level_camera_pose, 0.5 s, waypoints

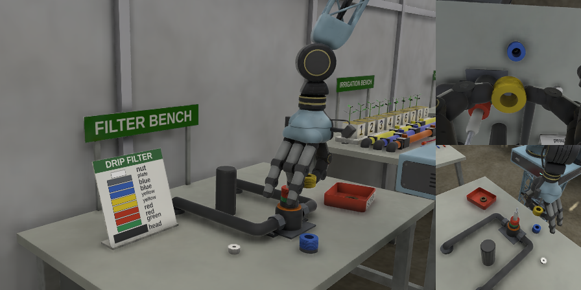R 208 303 974, -1 100 0, -68 -1 -73, 36, tips 0 -30 158, 30 103 173, 0 29 159, -30 105 171. Camera 448, 0 21 98, 100 -1 0
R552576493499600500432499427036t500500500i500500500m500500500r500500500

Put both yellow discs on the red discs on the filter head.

R547562516500600500431500427021t500508496i500494503m500485494r500492504
